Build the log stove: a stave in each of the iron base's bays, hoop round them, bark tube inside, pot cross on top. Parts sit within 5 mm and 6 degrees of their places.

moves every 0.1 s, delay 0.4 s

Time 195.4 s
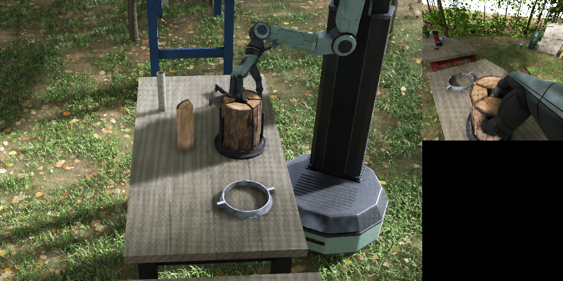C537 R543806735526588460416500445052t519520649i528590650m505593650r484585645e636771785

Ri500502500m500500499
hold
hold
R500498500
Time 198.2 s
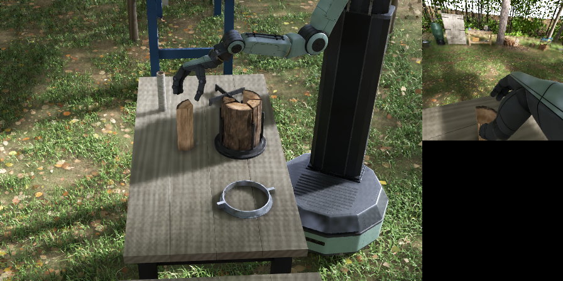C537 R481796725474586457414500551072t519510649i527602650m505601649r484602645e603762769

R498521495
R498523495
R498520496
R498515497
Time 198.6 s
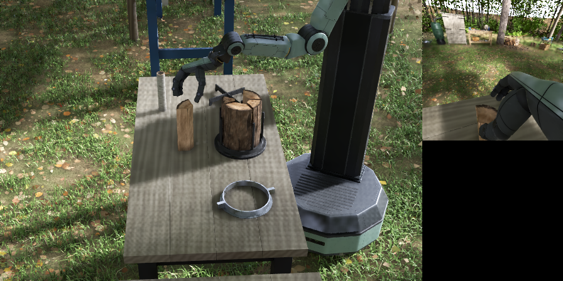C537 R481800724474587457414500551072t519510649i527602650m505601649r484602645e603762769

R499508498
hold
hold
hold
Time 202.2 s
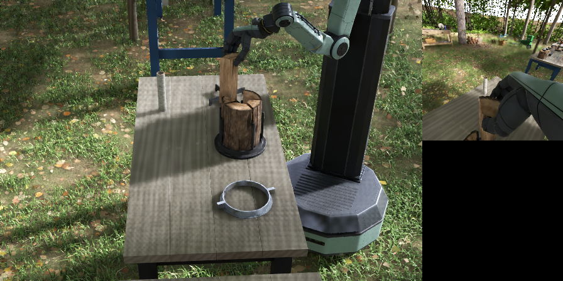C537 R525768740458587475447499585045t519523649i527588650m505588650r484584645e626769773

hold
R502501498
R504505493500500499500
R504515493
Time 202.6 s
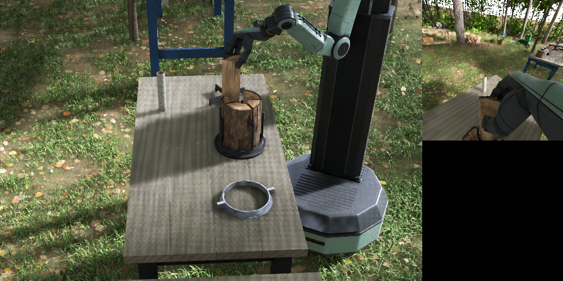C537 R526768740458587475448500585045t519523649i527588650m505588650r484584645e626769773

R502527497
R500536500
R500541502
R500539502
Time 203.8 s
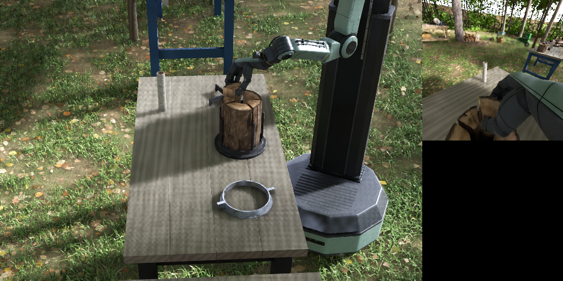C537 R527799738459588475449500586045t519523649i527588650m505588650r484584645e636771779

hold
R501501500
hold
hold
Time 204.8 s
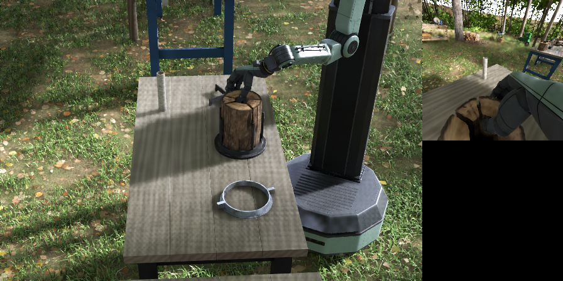C537 R527806737459588475448500586045t519523649i527588650m505588650r484583645e637771780

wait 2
R500500500t501521496i500488498m500493498r500499500
R500501500t500506499i500496499m500498499
R500501499t500499500i500501500m500501500r500501500
hold
R499501500i500501500m500501500r500502500
Rt500499500i500501500m500501500
R500501500t500497500i500503500m500504500r500504500
Rt500493500i500507500m500508500r500509500
Rt500491500i500510500m500510500r500514500
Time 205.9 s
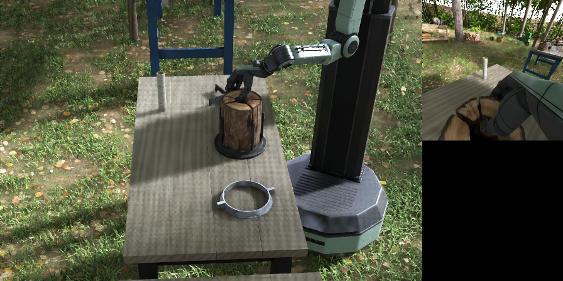C537 R527806737459588475448500586049t519521649i527590650m505590650r483585645e636771780

Rt500492500i500509500m500508500r500513500
hold
hold
hold
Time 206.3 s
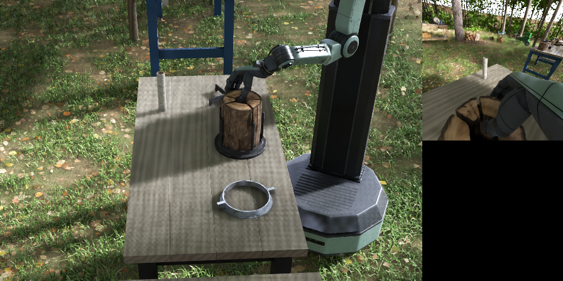C537 R527806737459588475448500586059t519517649i527594650m505596650r483591645e637771780

hold
hold
hold
R500497500
R502487501
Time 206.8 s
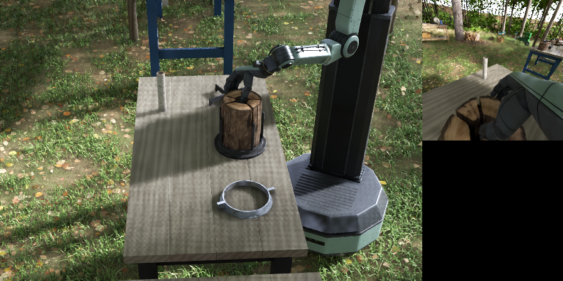C537 R527806737459588475448500586072t519511649i527601650m505601650r483602645e637771780

R503477502
R504470502
R505467502
R504472502
R502480502
R501490501
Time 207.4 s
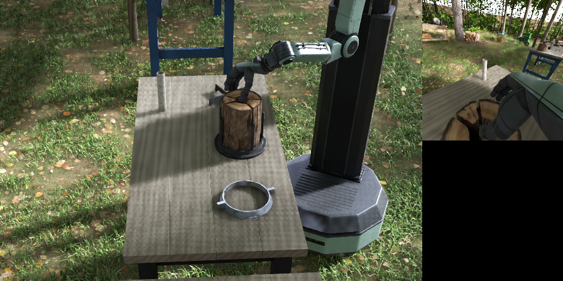C537 R528799738459588475449500586072t519511649i527601650m505601650r483602645e636771780

hold
R500500500
hold
hold
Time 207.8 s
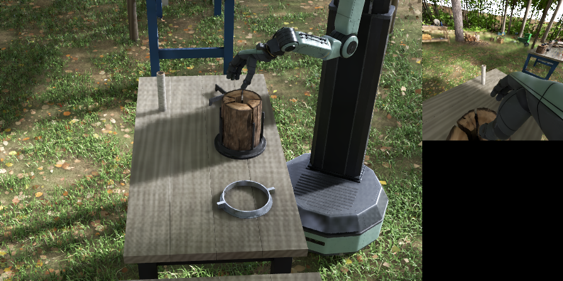C537 R530788739459588475448500586072t519510649i527601650m505601650r483602645e635771779

hold
hold
R499500500
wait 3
Rt500499500i500502500
Rt500494501i501508502m500505501r500491499
Rt500485501i502515502m501513501r501464484
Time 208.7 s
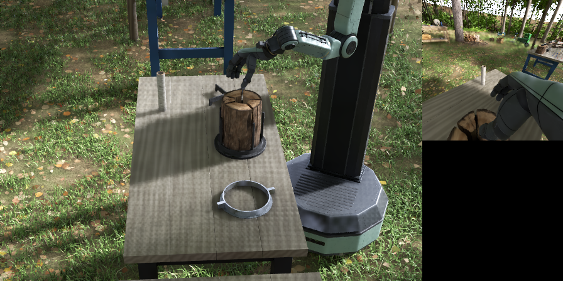C537 R529788739459588475449500586072t519510649i527602650m505601650r483602645e635771779

Rt501483500i503520499m502520500r502451461
Rt501483497i502512498m503519499r503458445
Ri502508498r502480455
Rt500494498
Rr501499491
Ri500503499r500501494
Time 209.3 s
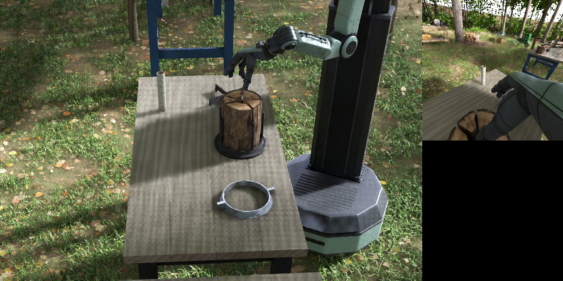C537 R529788739459588475449500586109t520493649i530621651m507620650r485552608e635771779

hold
hold
hold
hold
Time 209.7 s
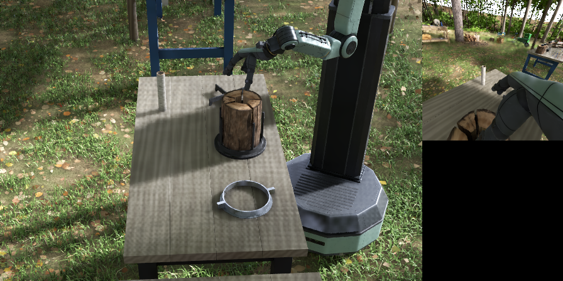C537 R529788739459588475449500586115t520487647i531623650m508625650r487547582e635771779

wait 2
R503501489502495499500t500505501i500499500m500499500
R505503477504491498500t500510502i500496500m500496500
R507504465505487498500t500513501i500493500m500492500
R508506456506483497500t500513501i500494499m500490500
R510507452507481497500t500512500i500495498m500489500
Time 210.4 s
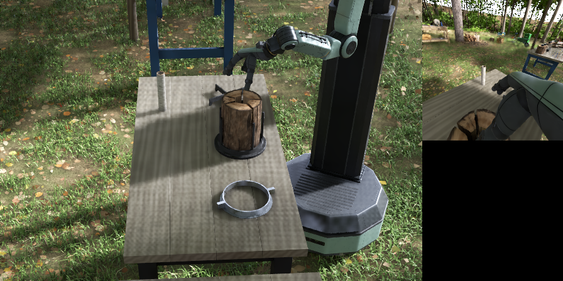C537 R530788737460588475446499584115t520487647i531623650m508625650r486548580e635771778

R511508451507481497500t500511500i500494499m500489500
R511510451507481498500t500511500i501492500m500489500
R511513452507480498500t500511500i501490500m500489500
R512518454507480498500t500509500i500489500m500489500
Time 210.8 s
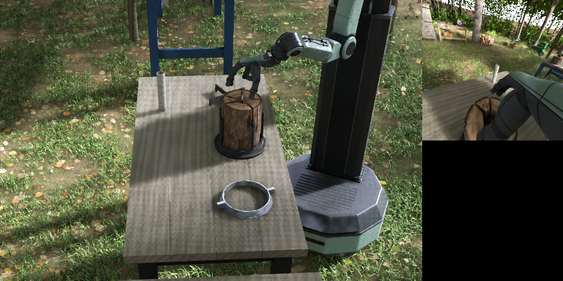C537 R534791719470592476427494569091t520503649i530613650m508615650r486548580e632770774

R512523457506481498500t500502500i500489500m500489500
R513528461505481499500t500502500i500495500m500495500
R514531463505481499500t500501500i500495500m500496500
R514534464505482499500t500504500i500498500r500500499
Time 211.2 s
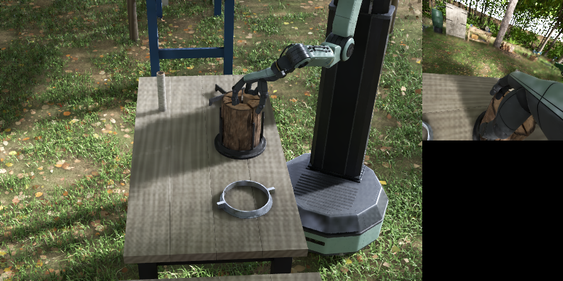C537 R539797697479596480410490543066t520516649i531602650m508601650r486548580e629769767

R513535465505483499500t500499500m500499500r501500500
R513535465505483499500t500501500i500499500m500499500
R514536466505482499500r500500501
R514536466505482500500
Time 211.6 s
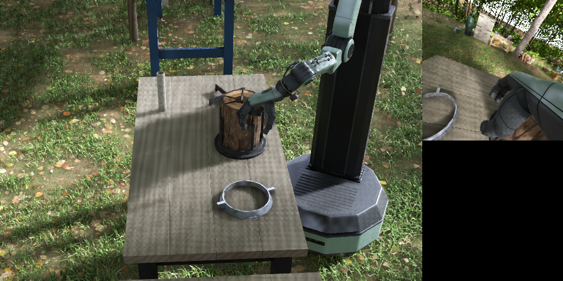C537 R545811680486598484402489515057t520518649i531595650m508594650r486548580e629768762

R514535467505483501500
R514534468505484501500
R512532471504485501500
R509524477503488501500
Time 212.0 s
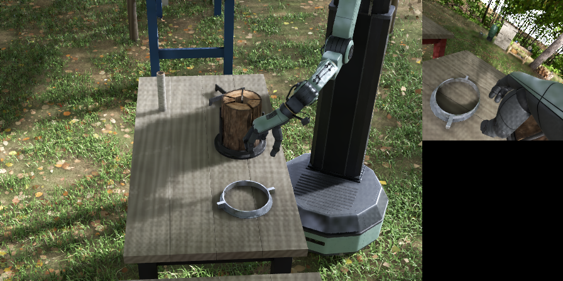C537 R552827665491599491401489488056t520519649i531594650m508593650r487548580e627765754

R506516485502492501500
R503508493500496500500
hold
R500499500
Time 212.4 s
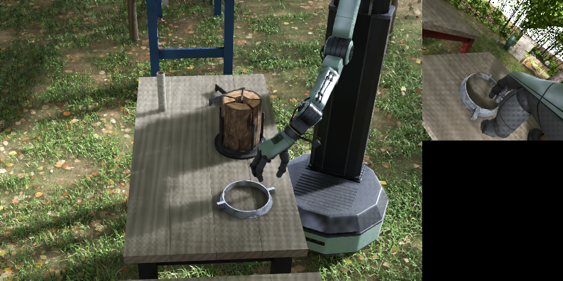C537 R557841653490599496407490465055t520519649i531594650m508593650r487548580e624761744

hold
R500502500
R499510499
R498517498
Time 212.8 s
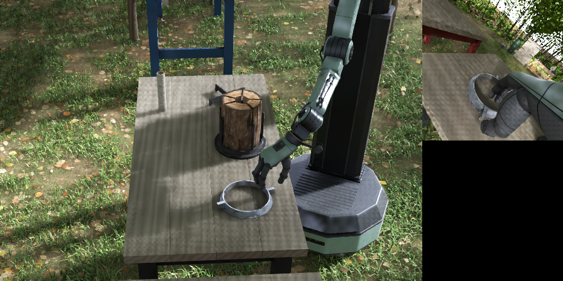C537 R558842651490599496408490462055t520519649i531594650m508593650r487548580e623760742

R498519499
R499517499
R500509499
hold
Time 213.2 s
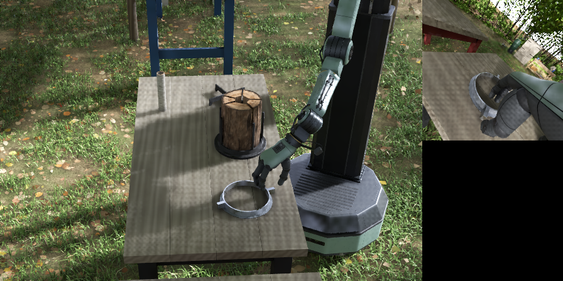C537 R558847650490599496408490462055t520519649i531594650m508593650r487548580e622758740

hold
Rt500499500
Rt500501500i500498500m500498500
Rt500505500i500494500m500495500
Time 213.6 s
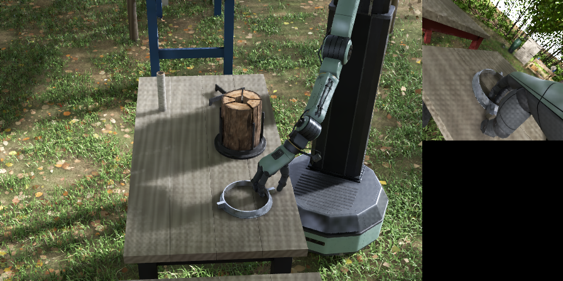C537 R557851650490599496408490462055t520519649i531594650m508593650r487548580e620756736

Rt500509500i500491500m500492500
Rt500512500i500489500m500490500
Rt500511500i500489500m500489500
Rt500510500i500489500m500489500
Rt500509500i500494500m500495500
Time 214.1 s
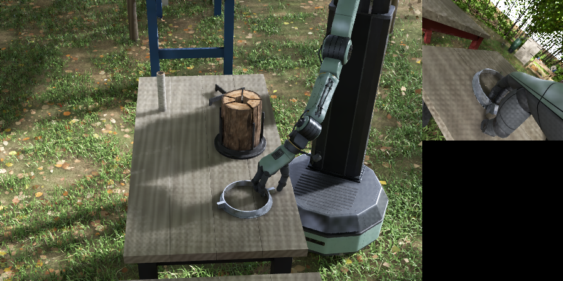C537 R557851650491599496408490462046t520523649i531588650m508589650r487548580e620756736

Rt500504499i499497499m500498499r500500499
Rt501515495i499492497m500494497r500500497
Rt502525491i498487495m499489494r500500496
R500498500t503528490i498485495m499487494
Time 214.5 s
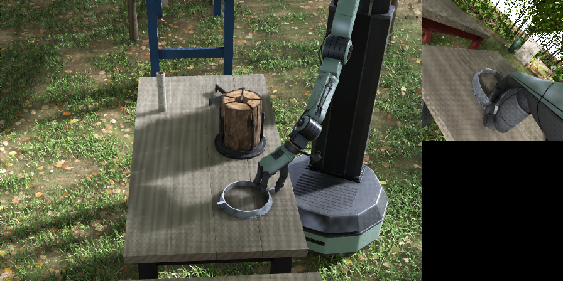C537 R557851650490599496408490462028t520531650i531579651m508579651r487548580e620756736

R500488500t503529491i498484496m499486495r500500496
R499478501
R498473507500498500500i498484495r500500497
R498470513500496499500t503527491i498483494m499484493r500501497
R497468515500495499500
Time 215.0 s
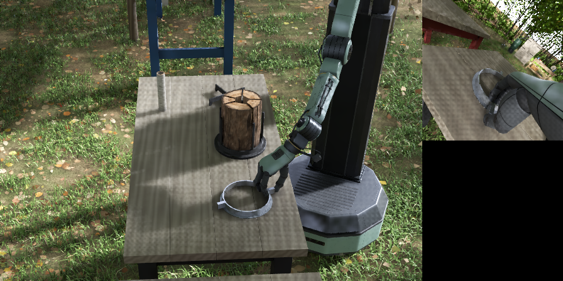C537 R557851650491599496408490462026t520533648i530578650m508579649r487548576e621757738

R496467518500494500500i498482494r500501497
R495465522500493501500
R495463525500492501500r500501497
R494460527500491500500
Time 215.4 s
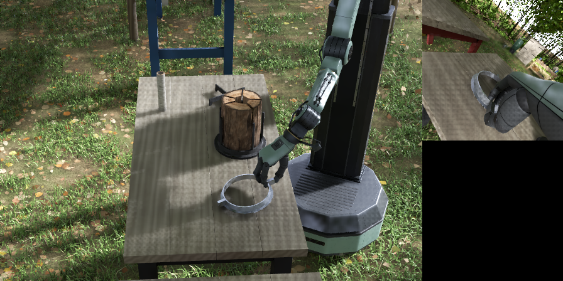C537 R557839654493600497409492458026t519535648i531579651m508580651r487549572e624763748

R494459529500490500500
R494458530500490500500m499483492r500502499
R494459531500491500500
R493459531500491500500
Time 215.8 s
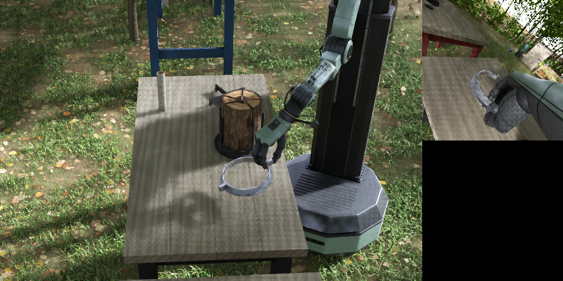C537 R555823664494600497415493448026t519535648i531579651m508580651r486550569e627767760

R493460532501490500500
R493461533501490500500
R493463535500491500500
R493466538500491500500
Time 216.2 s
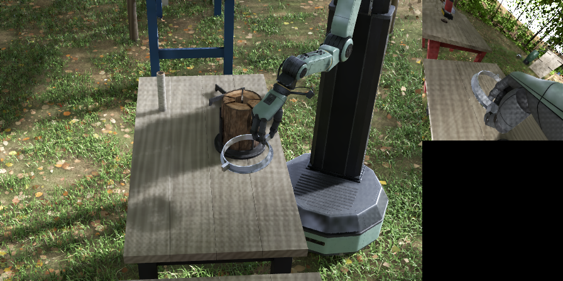C537 R553806678496600497423495436026t519535648i531579651m508580651r486552568e628769768

R492472542501491500500t504526492
R492478545501492500500
R492485547501493499500
R491491549501493499500
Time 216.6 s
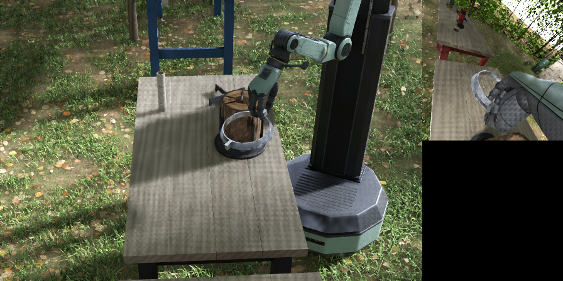C537 R550789693498600498434497425026t519535648i531579651m508580651r486552568e627769772

R491496550500493500500
R492500550500493500500
R492504549501494499500
R492507546501494499500
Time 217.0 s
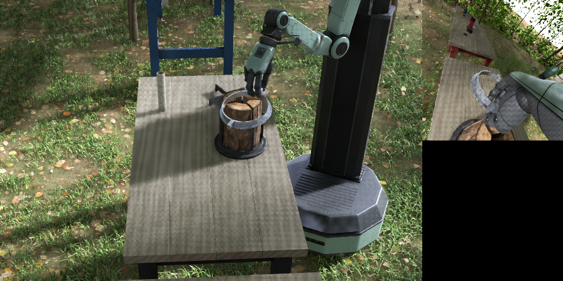C537 R547781713499600500444499417026t520535648i531579651m508580651r486552568e625769776

R494508538500495500500
R495506528500497500500
R497503517500498500500
R499501506
